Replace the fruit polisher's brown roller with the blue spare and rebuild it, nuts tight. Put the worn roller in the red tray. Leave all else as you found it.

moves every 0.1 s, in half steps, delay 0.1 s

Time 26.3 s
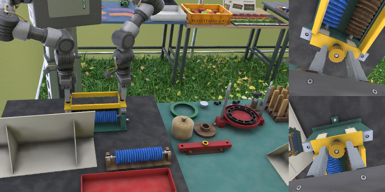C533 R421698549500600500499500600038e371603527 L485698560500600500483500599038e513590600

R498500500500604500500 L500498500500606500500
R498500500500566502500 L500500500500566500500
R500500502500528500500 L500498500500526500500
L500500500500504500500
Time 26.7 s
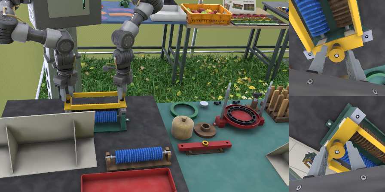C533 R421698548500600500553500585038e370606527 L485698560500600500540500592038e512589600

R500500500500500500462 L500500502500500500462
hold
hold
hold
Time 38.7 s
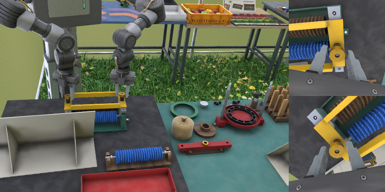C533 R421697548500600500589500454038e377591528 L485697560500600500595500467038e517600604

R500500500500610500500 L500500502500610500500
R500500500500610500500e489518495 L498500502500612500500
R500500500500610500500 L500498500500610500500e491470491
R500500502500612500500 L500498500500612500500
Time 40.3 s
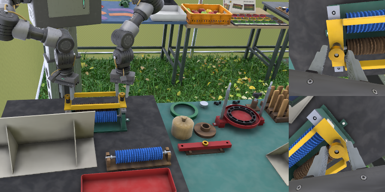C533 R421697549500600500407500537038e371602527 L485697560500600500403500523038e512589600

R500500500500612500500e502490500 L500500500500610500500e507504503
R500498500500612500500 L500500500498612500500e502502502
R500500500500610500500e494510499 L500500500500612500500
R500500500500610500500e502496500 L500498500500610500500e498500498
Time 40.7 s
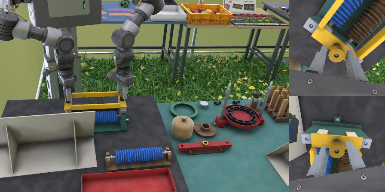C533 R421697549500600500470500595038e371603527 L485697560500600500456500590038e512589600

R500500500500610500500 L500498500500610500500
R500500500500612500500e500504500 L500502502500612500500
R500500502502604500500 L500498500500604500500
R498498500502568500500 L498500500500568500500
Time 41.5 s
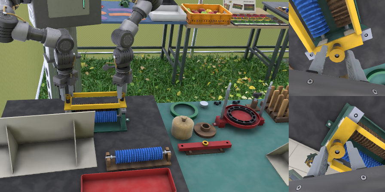C533 R421697549500600500555500583038e370604527 L485697560500600500542500591038e510586599

hold
hold
hold
hold
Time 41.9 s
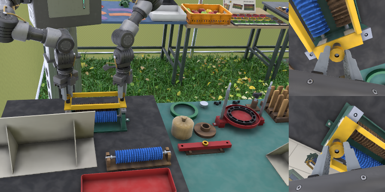C533 R421697548500600500555500583027e370604527 L485697560500600500542500591027e510586599

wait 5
L498500502
hold
hold
R498500500500454500500 L498500502500454500500
R498500500500406500500 L498500502500410500500
R498500500500382500500e508478501 L498500502500386500500
R498500500500382500500 L498500502500384500500
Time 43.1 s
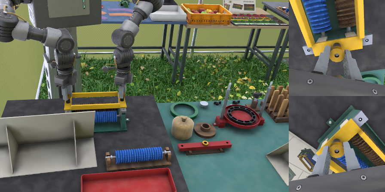C533 R421697548500600500528500596027e370603527 L485697560500600500514500599027e512588600

R498500500500382500500 L498500502500384500500
R498500500500382500500 L498500502500384500500
R498500500500382500500e510480503 L498500502500384502500
R500500500500382500500 L498500502500384502500
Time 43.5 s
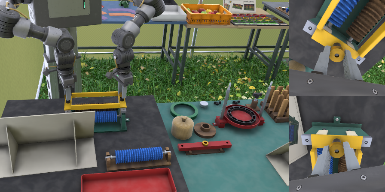C533 R421697549500600500439500579027e373598527 L485697560500600500431500572027e516595602

R500500500500382498500 L498500502500384500500
R500500500500382498500e508478503 L498500502500384500500
R500500500500382498500 L498500502500384502500
R500500500500382498500 L498500502500384500500
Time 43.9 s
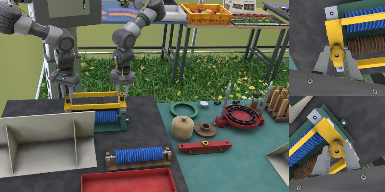C533 R421697549500600500400500508027e375594528 L485697560500600500400500500027e518601604

R500500500500382498500 L498500502500382500500
R500500500500382498500e513476506 L498500502500384502500e505510503
R500500500500382498500 L498500502500386500500e500500500
R500500500500382498500e502494502 L498500502500386500500e500498500
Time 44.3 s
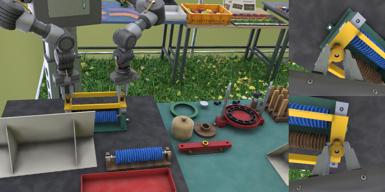C533 R421697549500600500427500432027e378589529 L485697560500600500431500428027e518603604

R500500500500382498500 L498500502500382500500e500500500
R500500500500384498500e500496500 L498500502500384500500
R500500500500382498500e496506499 L498500502500386502500e502500502
R500500500500382498500 L498500502500386500500e500500500
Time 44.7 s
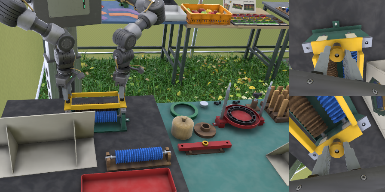C533 R421697548500600500501500400027e378589529 L485697560500600500505500400027e518604604

R500500500500382498500e498500498 L498500502500384500500e500494498
R500500500500382500500e495506497 L498500502500384500500e503500504
R500500500500384500500 L498500502500386500500e500498500
R500500500500390500500 L500500502500392500500
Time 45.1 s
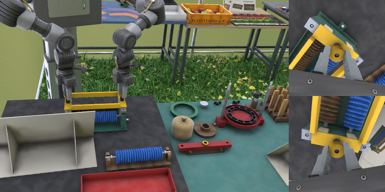C533 R421697548500600500575500434027e377589529 L485697560500600500576500434027e518603604

R500500502500428500500 L500500502500430502500
R500500502500470500500 L500500502500470502500
hold
hold
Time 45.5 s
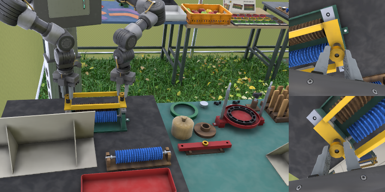C533 R421697549500600500596500470027e378588529 L485697560500600500596500471027e519605605

R500472500 L498472502e500460498
R498448502500506500500 L497448505500506500500e501436496
R497450519500536500500 L489452520500532500500
R493476537500570500500 L479480537500558500500
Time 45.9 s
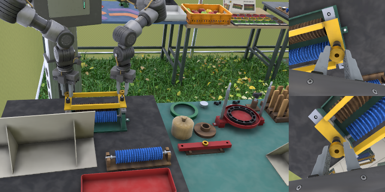C533 R422692548500600500595500469027e377584529 L485692560500600500595500470027e519598604

R495498547500590500500 L474504544500574500500
R496510545500596500500 L474518544500578500500
R496518545502598500500e517528504 L472524546502580500500
R495518547502598500500 L471524549500580500500
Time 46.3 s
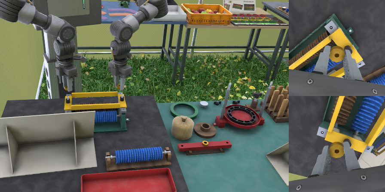C533 R421690558500600500557499418027e379587530 L480692570500600500566500425027e520596606

R493518550500598500500 L469526549500580502500
R493520550500598502500 L471528551500580500500
R495520547500598500500 L473528548500580500500
R492524546500598500500e526532510 L473530548500580500500
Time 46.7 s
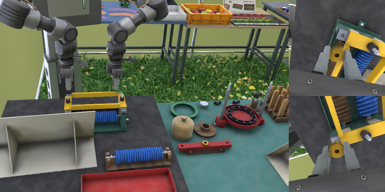C533 R420694567500600500491500400027e383594531 L474697580500600500515500401027e520599606

R495524547500598500500 L470530547500580500500
R495526547500598502500 L471532549500580500500
R493530550500598500500 L471534549500580500500
R495534547500598500500 L471536549500580500500
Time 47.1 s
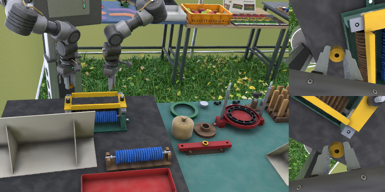C533 R419699577500600500430500429027e389602534 L469704590500600500459500409027e518604604

R494542545500598500500e527552522 L471540549500580500500
R494550545500596500500e526558525 L471546549502580500500
R494566545500594500500e520574527 L472556546500578500500
R494580543500588500500e510586527 L474566544500574500500
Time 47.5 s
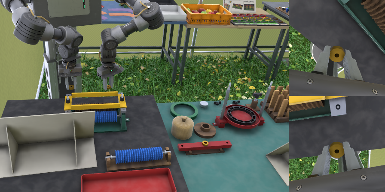C533 R418707585500600500402500481027e393611537 L464711598500600500420500440027e515609603

R495596533500570500500e498594529 L479576537500560500500
R497598521500546500500e488590526 L485578524500542500500e493584521
R499580510500522500500e484566518 L492566513500522502500e505580534
R499552504e488540512 L497548507e506558527
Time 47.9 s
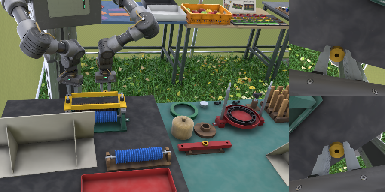C533 R417728592500600500405500532027e393632544 L459728606500600501402500480027e512628606

R500528502e493520505 L500528502498502500500
R498520500500502498519e494514503 L500520502498502498519
Re496506501 L500510500500500500500
hold
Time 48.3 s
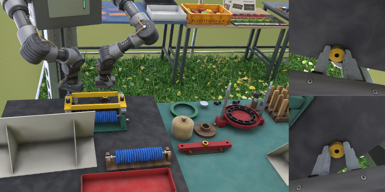C533 R417734593500600500406500534029e392635545 L459734607500600500402500483027e512632608

hold
hold
hold
R500500500
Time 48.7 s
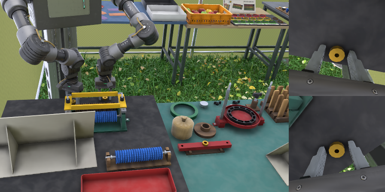C533 R417734593500600500406500534046e392635545 L459734607500600500402500482046e512632608

hold
hold
hold
R500480500 L500478500
R500454500 L502454498
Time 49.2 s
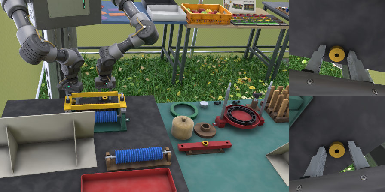C533 R417734593500600500406500534046e392635544 L459734607500600500402500482046e512631608

R501426494500496500500 L506426487500502500500
R502408488500492500500 L514408474500504500500
R504398471500484500500 L528404454500508498500
R506404457500478502492 L538414438500510498492
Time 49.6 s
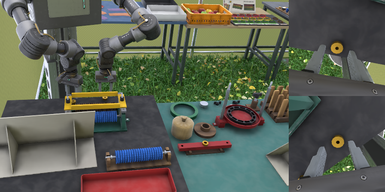C533 R417721591501600500405501532046e393626541 L460721604499600500401499483046e514621605

R507412436500470502500e477404465 L544424425500512500500
R509424424500462502500e460408459 L547434418502514500500
R511436411500454500500e448422463 L552442412500514500500
R511448406500450500500e443436466 L552446410500514500500e509466505
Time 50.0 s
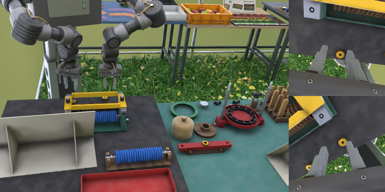C533 R418703580500600500401500512038e389607534 L469705590500600500400500492038e519605605

R511458397500448500500e444446474 L553452407500516500500e502450498
R513470395500448500500e448456477 L556462409500516500500e491450491
R512498403500452500500 L554486409498514500500e482468484
R509524420500458500500 L545514423500512500500e477504481
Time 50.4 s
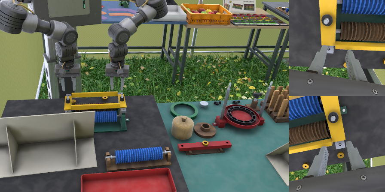C533 R421694557500600500404500472038e376595528 L480695569500600500400500504038e518594604

R505540451500474500500 L529534451
R503544479 L512542482
R502532500498498498500 L502530500
R501516504498500498462 L499516504498500498462
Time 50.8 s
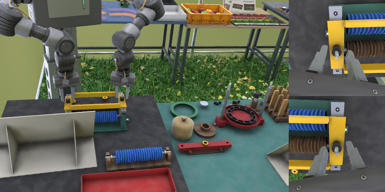C533 R421701548499600501409500458038e374599528 L485700560500600501400500508038e515598602

L498506502
R498502500500500500500
hold
hold
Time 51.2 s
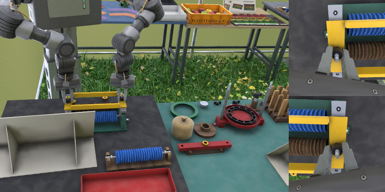C533 R421703549500600500410500457019e375600528 L485702560500600500400500508018e515599602

hold
hold
hold
hold
R500480500 L500480500
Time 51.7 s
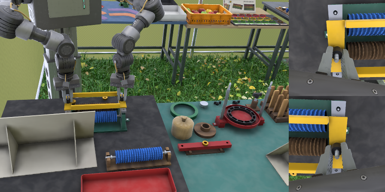C533 R421703549500600500410500457018e374600528 L485702560500600500400500508018e515599602

R500456500 L500456500
R500436500 L500436500
R498434498 L503436508500502500500
R487458480500494500500 L521464531502506500500
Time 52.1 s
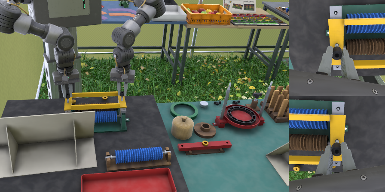C533 R421692548500600500410500457018e373593527 L485692560501600499400501509018e517592603

R474490461500486500500 L541502559502508500500
R467520450500484500500 L553532575500510502500
R466536448500484500500e462512489 L556546579500510502500
R467546450500484500500 L556552579500512500500
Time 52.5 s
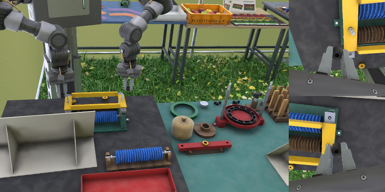C533 R416693541500600500414500450018e367592526 L494694572500600500401500514018e525592610

R469548452500484500500 L554554577500512500500
R467556456500486500500 L554556579500510500500
R470560460498488500500 L554556577500510500500e549548574
R477564467498490500500 L554556577500510500500
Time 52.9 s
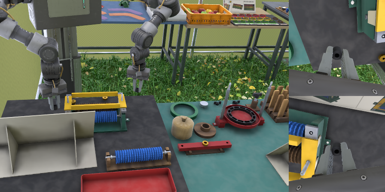C533 R408705531500600500420500440018e360599524 L506707589500600500403500523018e539601626

R484568474500492500500 L553558575500510500500
R487572482500494498500e490562503 L553560575500510500500
R490574485500494498500e491568507 L549562572500510500500e529548575
R491574491 L546566568500510500500e523550574
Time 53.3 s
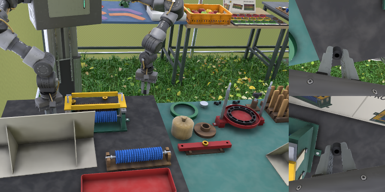C533 R406718527500600500423500436018e359607525 L516718602500600500404500529018e545607637

R497570494 L541568559500508500500
R498560498498500500500 L526560539500506500500
R500544500 L510546515
R500528500 L500530500
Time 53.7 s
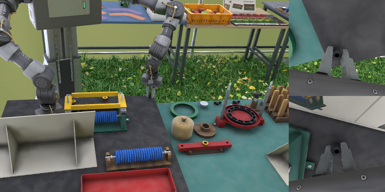C533 R405731526500600500424500435018e360618527 L523731612500600500406500534018e548616648

R498520498500500500520 L498518498500500498520
R498510500 L498508498
L500502500
hold
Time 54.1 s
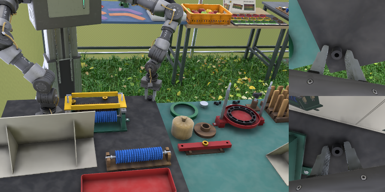C533 R405734526500600500424500435038e361622528 L523734612501600500406500534038e547619647

hold
hold
R500500498
hold
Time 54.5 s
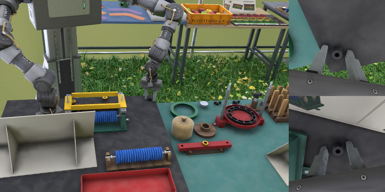C533 R405734526500600500424500435038e361622528 L523734612501600500406500534038e547619647

hold
hold
R500478500 L500478500
R498452502 L498454498500496500500
R496426513500508498500 L480434487500482500500
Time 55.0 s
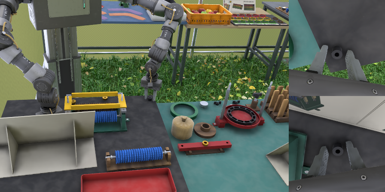C533 R405733526500600500424500435038e361621528 L523733612501600500406500534038e547618647

R492416527500516500500 L458430476500466500500
R490410540500524500500 L438432461500452500500
R489412548502530500506e478444489 L428442452500442500492
R486414555502536500500 L422450449500434502500
